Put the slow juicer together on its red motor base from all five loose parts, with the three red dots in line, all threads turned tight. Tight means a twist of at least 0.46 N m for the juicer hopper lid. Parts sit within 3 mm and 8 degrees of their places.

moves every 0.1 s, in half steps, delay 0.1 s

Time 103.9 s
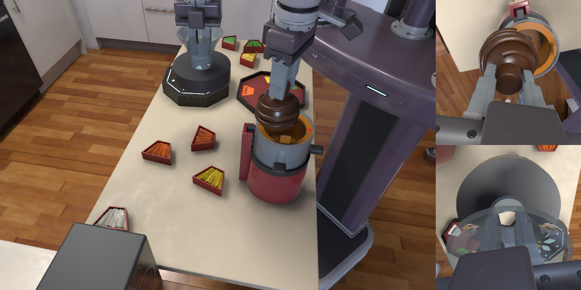C547 R493595410500600500400500509018e537487428 L536588367500600500557500582031e587486364

L531520528
L513516510
L506504503
hold
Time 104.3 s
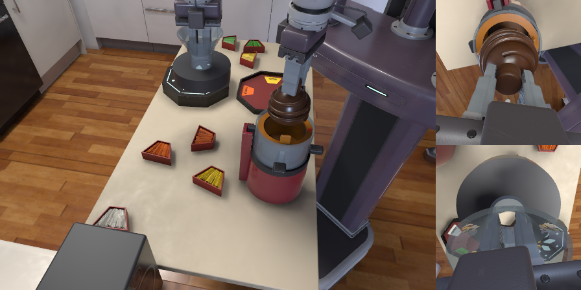C547 R493595410500600500400500509018e537487428 L541592373501600500557499582031e590485366

hold
L503514497
L503532494
L503544497
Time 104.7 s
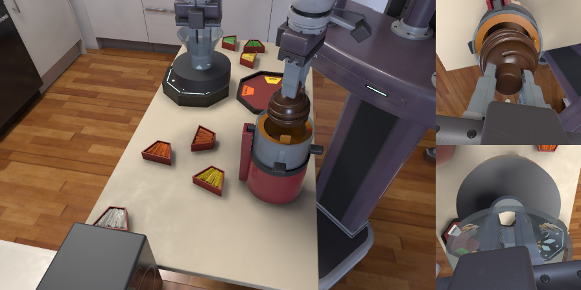C547 R493595410500600500400500509018e537487428 L541594373501600500557500582031e589486366

L503550500
Re500502500 L503550500e460518506
L503544500e465516505
Re501502501 L503532500e472514503
